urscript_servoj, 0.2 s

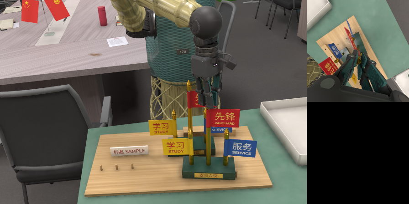R joints 125 5 50 65 -41 -77 -4, 881 68 289, 0 3 -100, 71 -71 -1, 11. Torso joints 559. Base. Camera 1744 -5 765, -87 -9 -48, -6 99 -8
servoj([2.1891, 0.0812, 0.8646, 1.1291, -0.7097, -1.3498, -0.0628])
rq_move(230)
set_torso([0.559])
set_base([0.000, 0.000, 0.0000])

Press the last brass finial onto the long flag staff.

servoj([2.1892, 0.0812, 0.8638, 1.1294, -0.7099, -1.3497, -0.0631])
rq_move(187)
set_base([0.000, 0.000, 0.0001])
